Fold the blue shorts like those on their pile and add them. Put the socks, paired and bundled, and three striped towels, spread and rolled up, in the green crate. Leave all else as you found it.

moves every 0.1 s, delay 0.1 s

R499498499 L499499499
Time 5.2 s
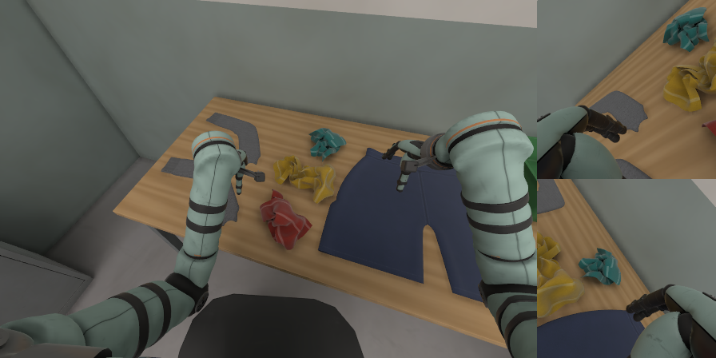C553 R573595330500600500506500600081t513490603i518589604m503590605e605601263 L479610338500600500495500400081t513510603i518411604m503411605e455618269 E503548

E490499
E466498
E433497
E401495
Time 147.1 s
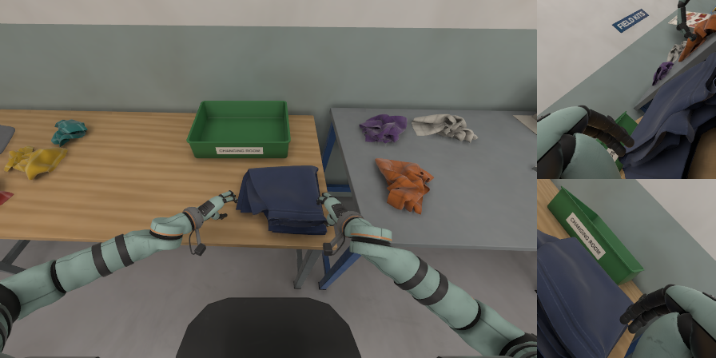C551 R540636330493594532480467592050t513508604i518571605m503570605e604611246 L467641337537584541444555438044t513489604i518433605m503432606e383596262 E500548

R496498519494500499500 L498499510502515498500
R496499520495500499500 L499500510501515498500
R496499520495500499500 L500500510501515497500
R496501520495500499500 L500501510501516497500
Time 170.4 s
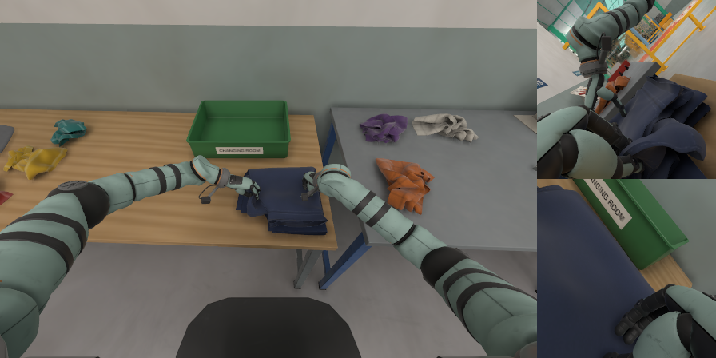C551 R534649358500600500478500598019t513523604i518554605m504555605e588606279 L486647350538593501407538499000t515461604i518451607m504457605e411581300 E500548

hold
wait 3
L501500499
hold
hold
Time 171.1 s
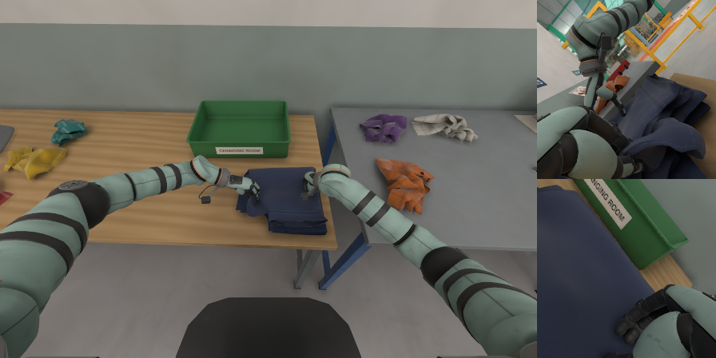C551 R534649358500600500478500598019t513523604i518554605m504555605e588606279 L486647351538593501407538499000t515461604i518451607m504457605e411581301 E500548

hold
L498499498
L495499498
L493499499
L493499499
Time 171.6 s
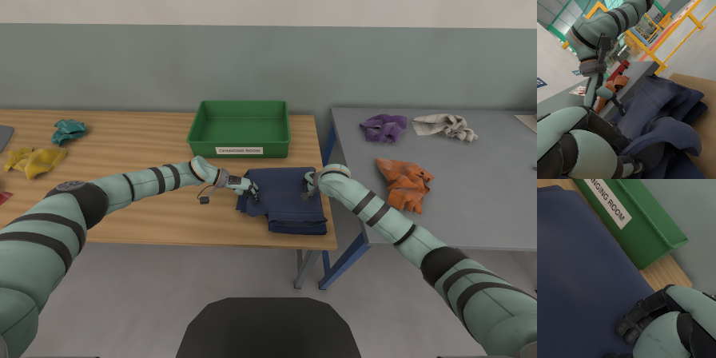C551 R534649358500600500478500598019t513523604i518554605m504555605e588606279 L484647350538593501407538499000t515461604i518451607m504457605e410581300 E500548

L493499498
L494499498
L493499499
L493500499
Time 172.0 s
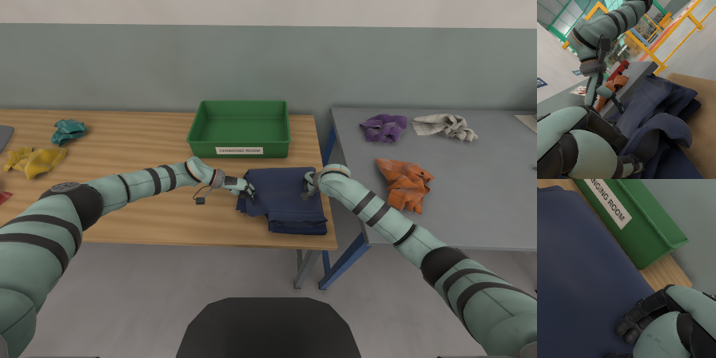C551 R534649358500600500478500598019t513523604i518554605m504555605e588606279 L481648350538593501407538499000t515461604i518451607m504457605e408581299 E500548

L493500498
L493500498
L493500498500500501500
L492499498
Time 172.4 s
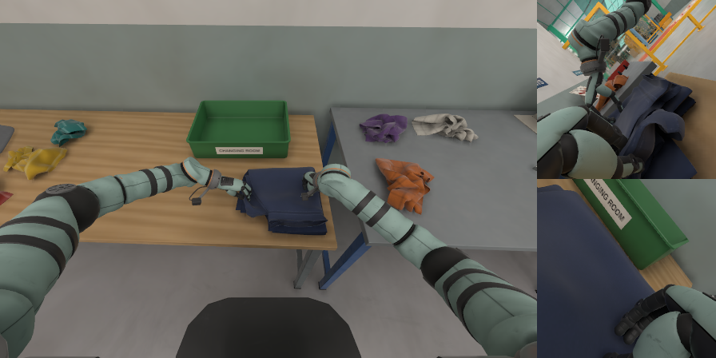C551 R534649358500600500478500598019t513523604i518554605m504555605e588606279 L478648350538593501407538499000t515461604i519450607m504457605e406581298 E500548

R500500499 L491499498
L491499499
L493499499
hold
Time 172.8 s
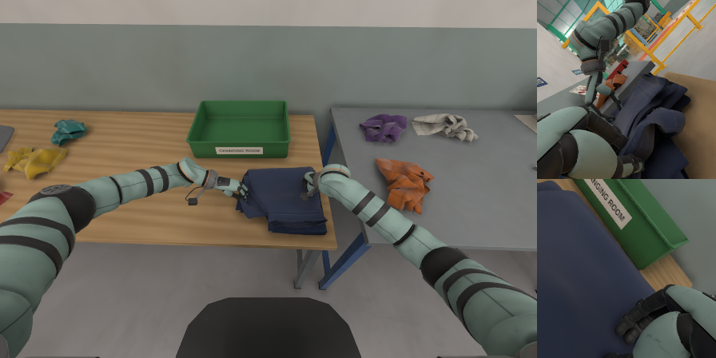C551 R534650358500600500478500598019t513523604i518554605m504555605e588606279 L475648350537593501407537499000t515461604i519450607m504457605e405581298 E500548

hold
L501496500500500497500
L505494501500500494500
L510493502500500491500
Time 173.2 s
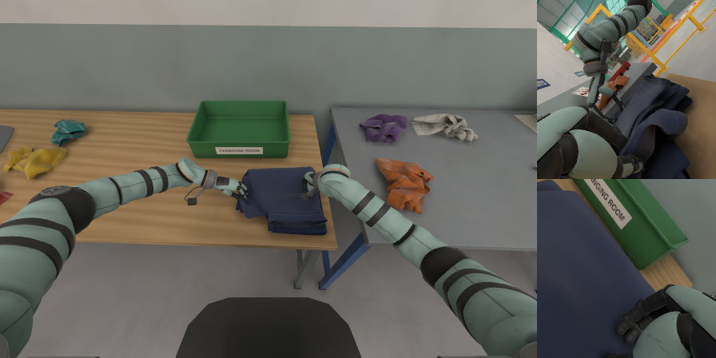C551 R534650358500600500478500598019t513523604i518554605m504555605e588606279 L476648350540591501409540499000t515461604i519450607m504457605e405581297 E500548

L515494503500500489500
L519498502500500491500
L519502501500500494500
L515503500500500495500
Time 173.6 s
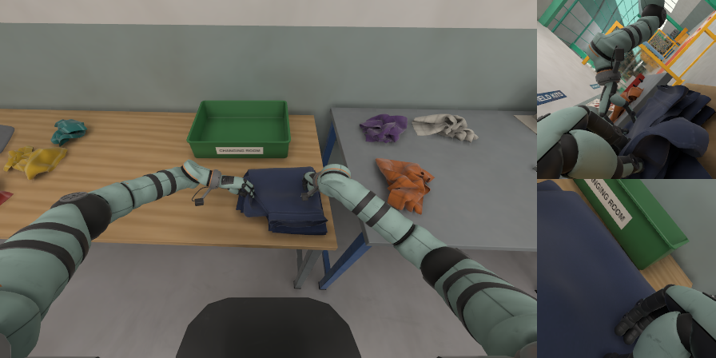C551 R534650358500600500478500598019t513523604i518554605m504555605e588606279 L483646351552585500415552499000t515461604i519451607m504457605e410586297 E500548

L510503499
hold
L501499498501500499500
hold
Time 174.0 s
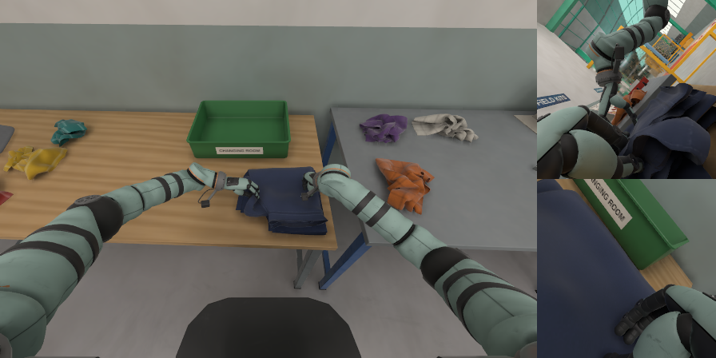C551 R534650358500600500478500598019t513523604i518554605m504555605e588606279 L486648352555583500417555499000t515461604i519451607m504457605e414589298 E500548

L501499499
hold
hold
L501500499
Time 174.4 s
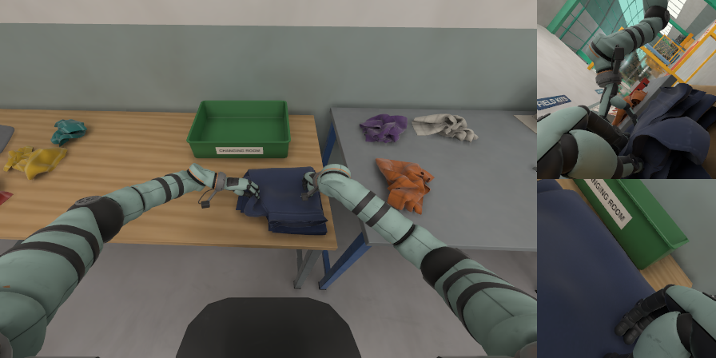C551 R534650358500600500478500598019t513523604i518554605m504555605e588606279 L487648352556583501417556499000t515461604i519451607m504457605e414589297 E500548

L501501499
L501502499
L500502499
L500502499
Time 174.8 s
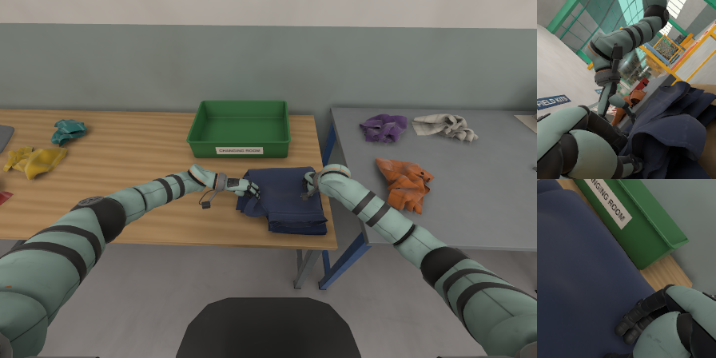C551 R534650358500600500478500598019t513523604i518554605m504555605e588606279 L487649352556583501417556499000t515461604i519451607m504457605e415590297 E500548

L501502499
L501503499
L500498499
hold
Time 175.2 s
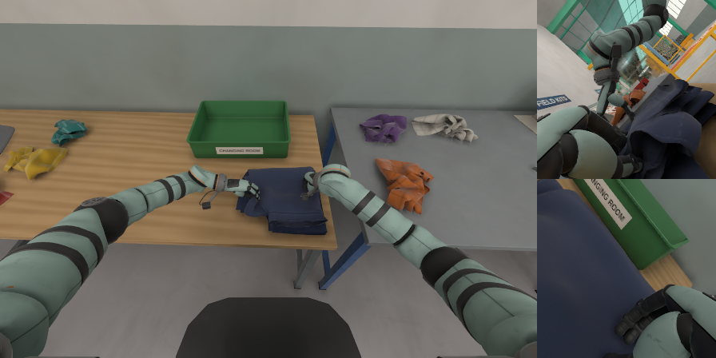C551 R534650358500600500478500598019t513523604i518554605m504555605e588607279 L487650352556583501417556499000t515461604i519450607m504457605e416590298 E500548

R500500500
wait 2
R501500499
hold
L499500500
L496500500
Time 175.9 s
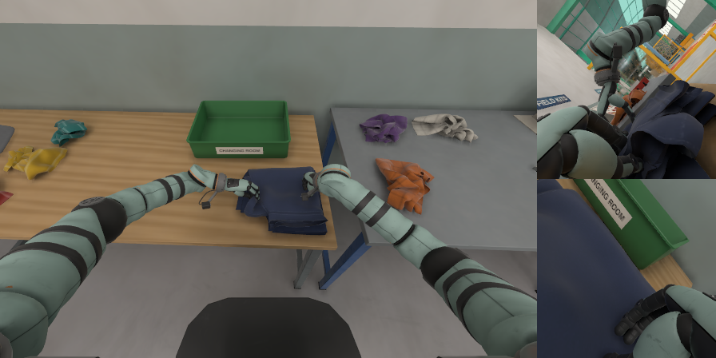C551 R534650358500600500478500598019t513523604i518554605m504555605e588607279 L487649352556583501417556499000t515461604i519450607m504458605e416590298 E500548

L494499500500499501500
L493499500
L492500500500500500500
L492500500
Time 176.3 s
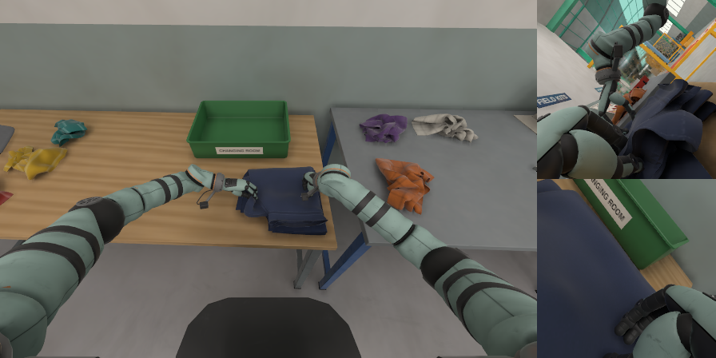C551 R534650358500600500478500598019t513523604i518554605m504555605e588606279 L484650352555583501417555499000t515461604i519450607m504457605e414590297 E500548

L493499500
L493499500
L493499500
L493500500
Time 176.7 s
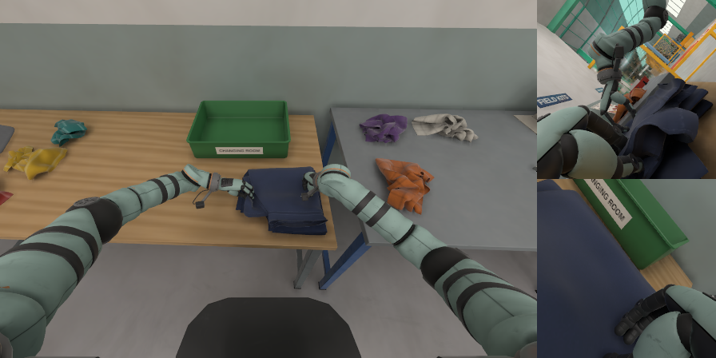C551 R534650358500600500478500598019t513523604i518554605m504555605e588606279 L481650352556583501417556499000t515461604i519450607m504457605e414590297 E500548

L493500500
L493499500
L495499500
hold
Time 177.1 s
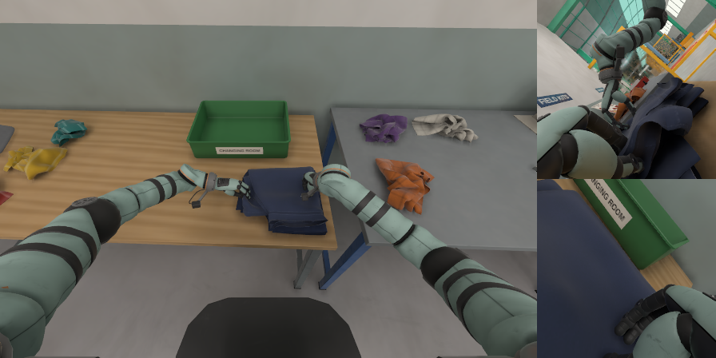C551 R534650358500600500478500598019t513523604i518554605m504555605e588606279 L478650353556583501417556499000t515461604i519450607m504457605e413589297 E500548

hold
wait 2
Lt501481490i498520491m500505497
Lt499498497i499507496m500495499
Lt498515501i500493499m500486501
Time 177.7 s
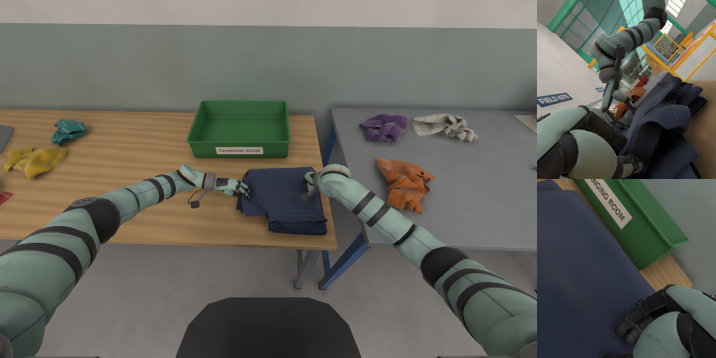C551 R534650358500600500478500598019t513523604i518554605m504555605e588606279 L477650353556583501417556499000t514461604i517450607m504458604e413589297 E500548

Lt499519501i501491499m500484501
Lt498521501i500490499m500485501
Lt499511500i500494499m500494500
Lt499509500
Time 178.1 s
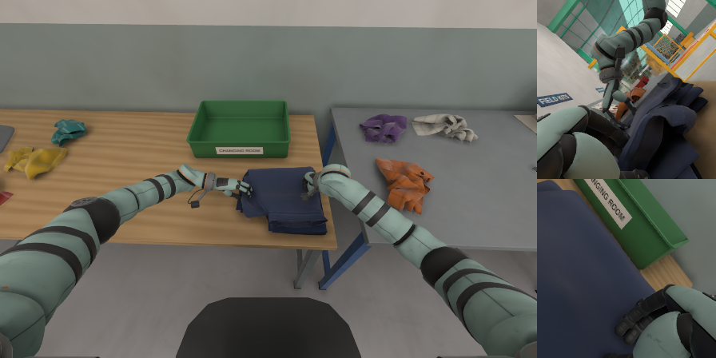C551 R534650358500600500478500598019t513523604i518554605m504555605e588606279 L477650353556583501417556499021t513475604i518442605m504441605e413589297 E500548

Lt500508501i500500501m500501500
Li500501500
Lt500508501i500501500
Lt499508501
Lt499509501
hold
Lt499509502
R500500500
Lt499509502
Lt499510501
hold
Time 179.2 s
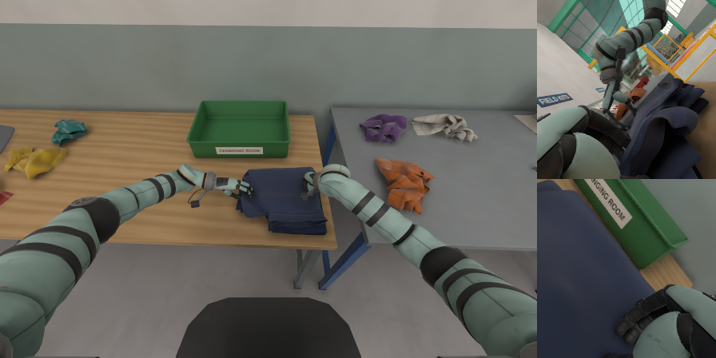C551 R534650358500600500478500598019t513523604i518554605m504555605e588606279 L478650353556583501417556499025t513479604i518442605m504441605e413589297 E500548

L495501499
L489500499
R500498499 L481500500500499501500t500511501
R500496499499500499500 L476499500
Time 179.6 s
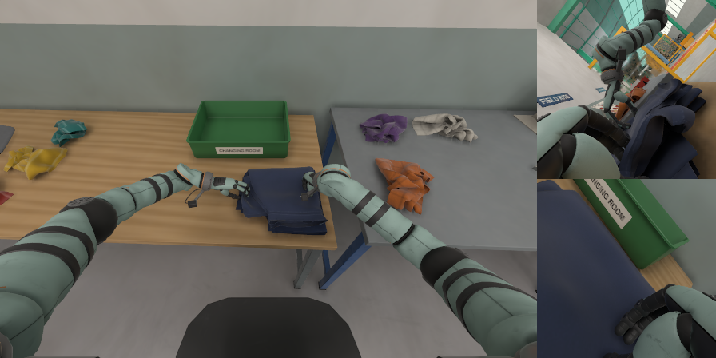C551 R534650358500600500478500598019t513523604i518554605m504555605e587606279 L474649353556583501417556499026t513480604i518442605m504441605e412589297 E500548

R503491498499501499500 L474496499499495503500t500509501
R507486495500502500500 L476491498499490505500t500496500
R511483491501502500500 L479487496499489505500t500492499
R514480489500502500500t500499500i500502500m500502500 L482484496499490505500
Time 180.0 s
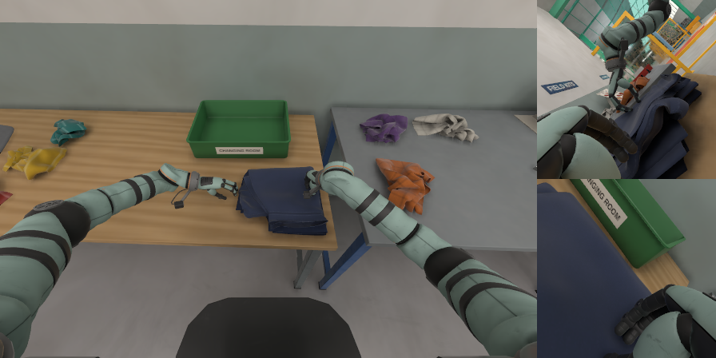C551 R536646356501600500480501598020t513522604i518555605m504555605e589606278 L464648353551586505415551489032t513486605i518442605m504441605e402586292 E500548

R515479489500502500500t500494500i500508500m500508500 L486483497499491504500
R516480490500502500500t500488500i500513500m500513500 L490483498500492503500t500498500
R516481490t500487500i500514500m500513500 L492484499500493503500
R516480490500502500500 L493485498499494503500
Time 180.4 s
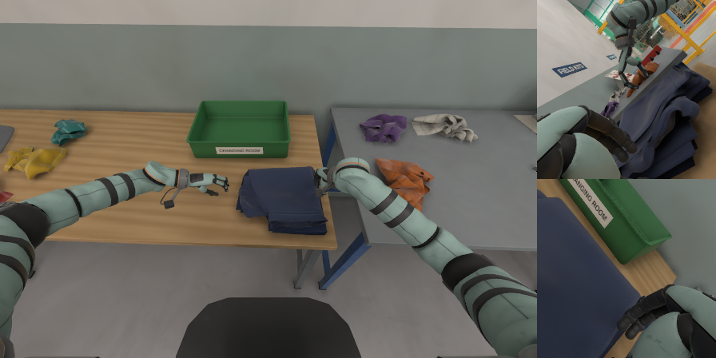C551 R543637352500600500483500599036t513515604i518564605m504564605e595604275 L457641353544589511414545477027t513480604i518442605m504441605e391579288 E500548

R513483491 L496487498499495503500
R509488493 L498490498500497502500
R505493496 L499493498500498501500
R502496498 L499497499500499500500
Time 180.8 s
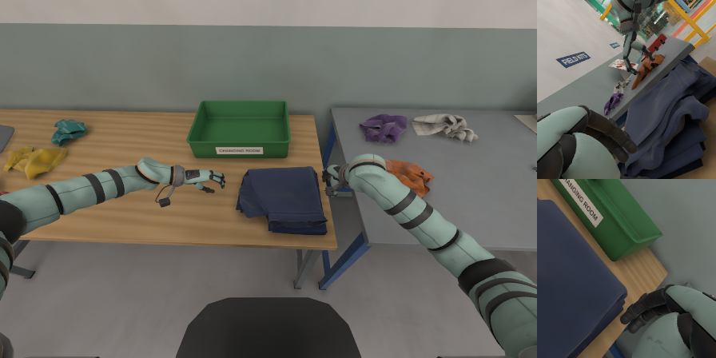C551 R548631349500600500484500599049t513508604i518570605m504570605e601602273 L455637352540591513414542471026t513480605i518442605m504441605e386574286 E500548

hold
hold
hold
B500501500
B500504499
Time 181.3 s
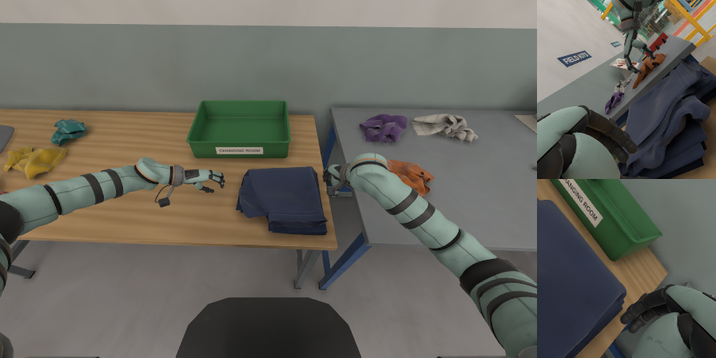C551 R548631349501600500484500599050t513508604i518571605m504570605e601602273 L455636352540591513414542471026t513480605i518442605m504441605e385573286 E500548

R500499499 L500498499 B500508499
B499512499
B499515498
B499519497
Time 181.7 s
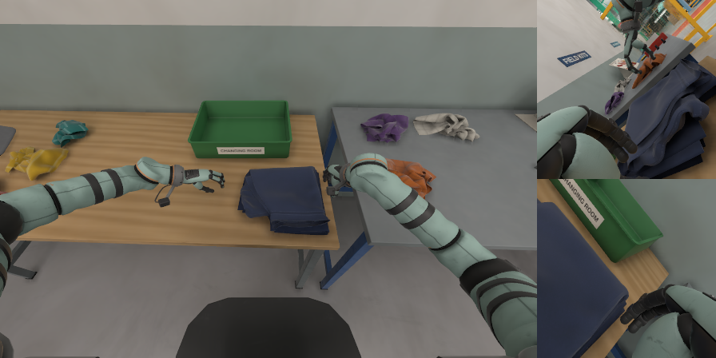C551 R548631349500600500484500599050t513508604i518571605m504570605e600602272 L455636352540591513414542471026t513480605i518442605m504441605e384573285 E500548

B499523496
B499526496
B499530496
B499533495
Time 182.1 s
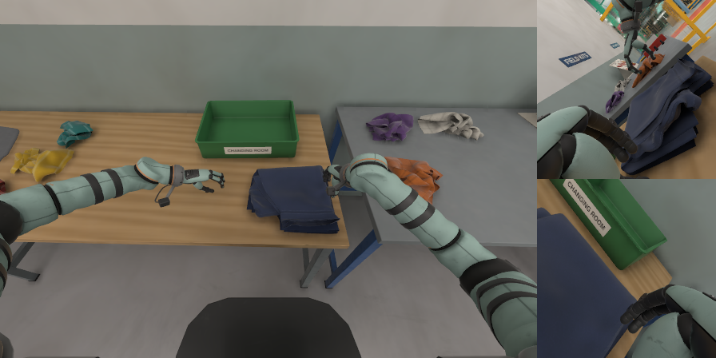C551 R548631349500600500484500599050t513508604i518571605m504570605e601602273 L455636352540591513414542471026t513480605i518442605m504441605e385573286 E500548

B498536495
B498540495
B498543494
B498546493
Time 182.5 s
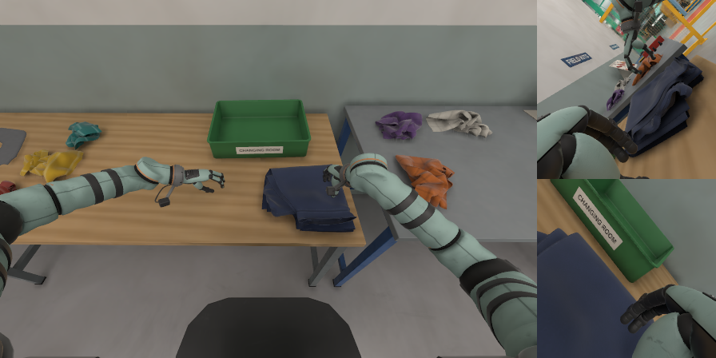C551 R548631349500600500484500599050t513508604i518571605m504570605e598602272 L455636352540591513414542471026t513480605i518442605m504441605e383573286 E500548

B498549493
B498552493
B498554492
B498557491
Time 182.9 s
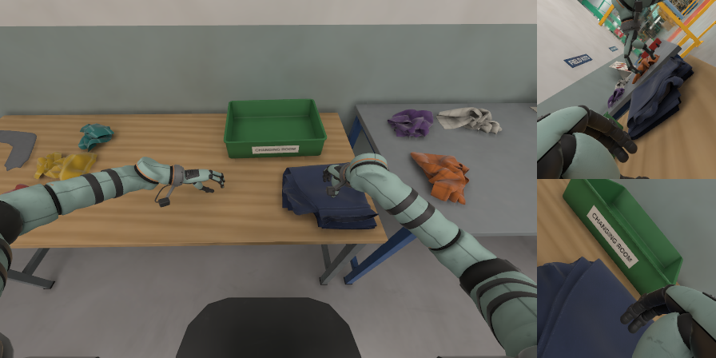C551 R548631349500600500484500599050t513508604i518571605m504570605e601602273 L455636352540591513414542471026t513480605i518442605m504441605e385573286 E500548

B498559491
B498561492
B497564491
B497566490
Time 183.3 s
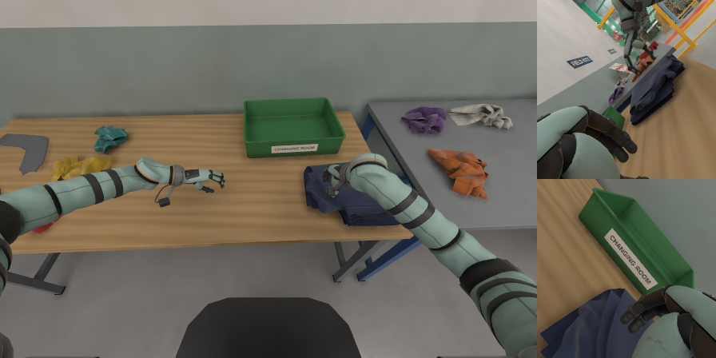C551 R548631349500600500484500599050t513508604i518571605m504570605e601602273 L455636352540591513414542471026t513480605i518442605m504441605e385573286 E500548

B498567490
B498568491
B497570490
B497572490
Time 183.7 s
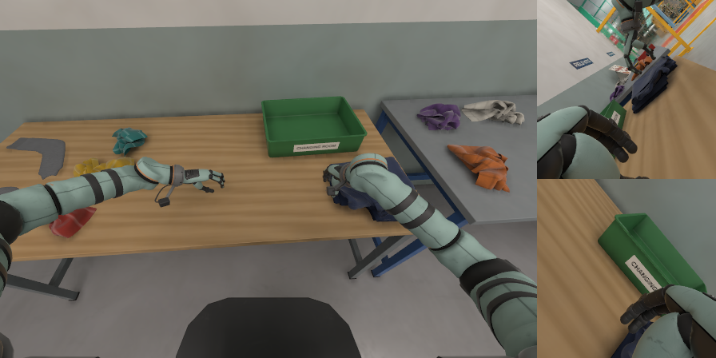C551 R548631349501600500484500599050t513508604i518571605m504570605e601602273 L455636352540591513414542471026t513480605i518442605m504441605e385573286 E500548

B497573490
B497573489
B498574489
B498574489
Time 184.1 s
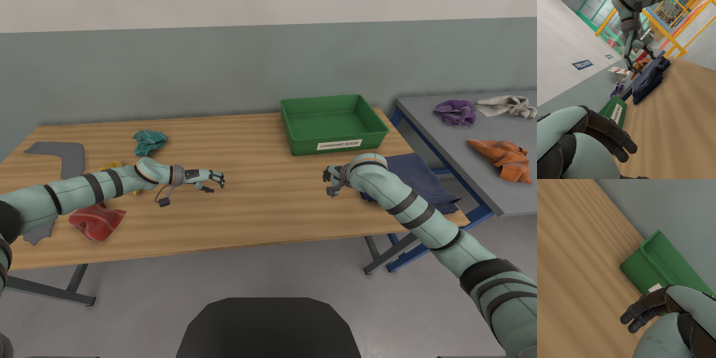C551 R548631349500600500484500599050t513508604i518571605m504570605e601602273 L455636352540591513414542471026t513480605i518442605m504441605e385573286 E500548

B497575489
B497575489
B497575490
B497575490
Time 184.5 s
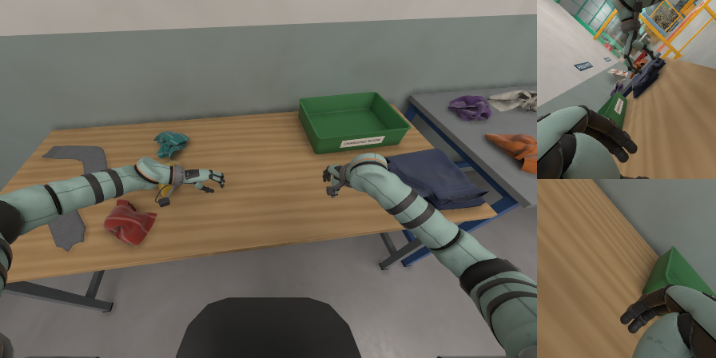C551 R548631349501600500484500599050t513508604i518571605m504570605e601602273 L455636352540591513414542471026t513480605i518442605m504441605e385573286 E500548

B497574489
B497574489
B498573490
B498571490
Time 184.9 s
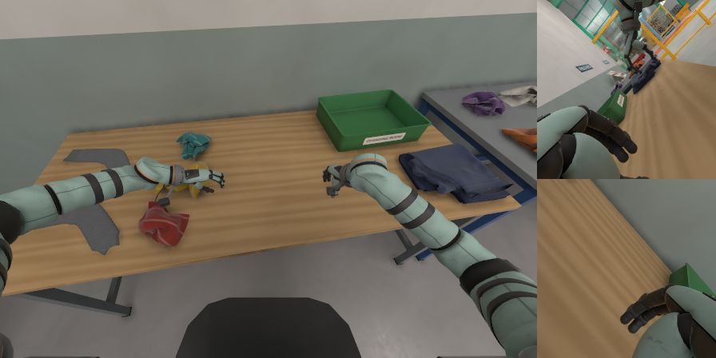C551 R548631349501600500484500599050t513508604i518571605m504570605e601602273 L455636352540591513414542471026t513480605i518442605m504441605e386573286 E500548

B497570490
B497569490
B498568490
B498566490
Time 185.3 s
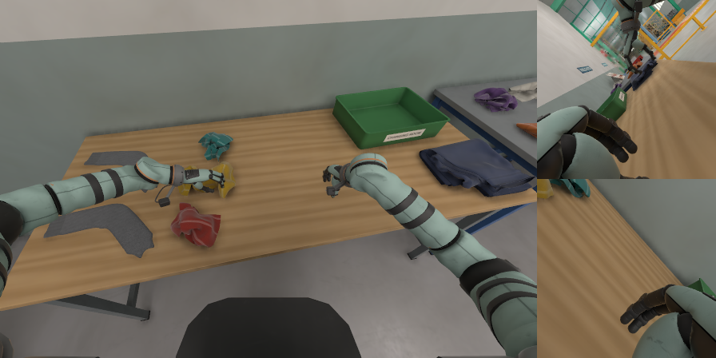C551 R548631349501600500484500599050t513508604i518571605m504570605e601602273 L455636352540591513414542471026t513480605i518442605m504441605e386573286 E500548

B497564491
B497562491
B498560491
B498558492
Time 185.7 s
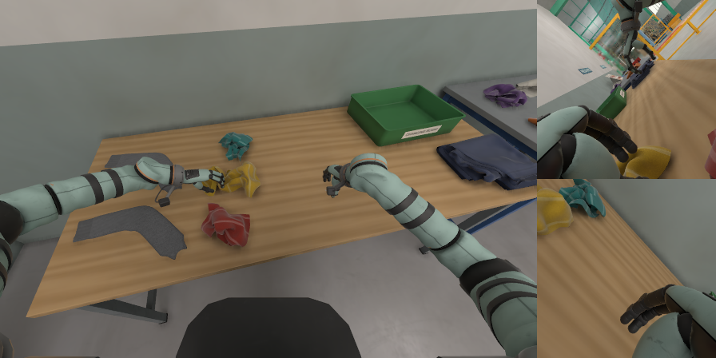C551 R548631349501600500484500599050t513508604i518571605m504570605e602602273 L455636352540591513414542471026t513480605i518442605m504441605e386573286 E500548

B498555492
B498552492
B498549493
B498547494
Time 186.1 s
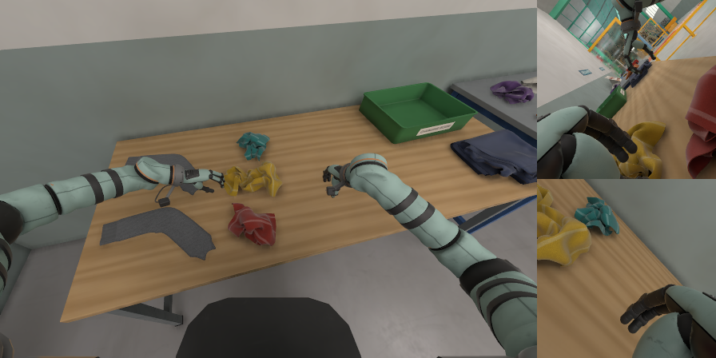C551 R548631349501600500484500599050t513508604i518571605m504570605e602602273 L455636352540591513414542471026t513480605i518442605m504441605e386573286 E500548

B498544494
B498540494
B499537494
B499534495
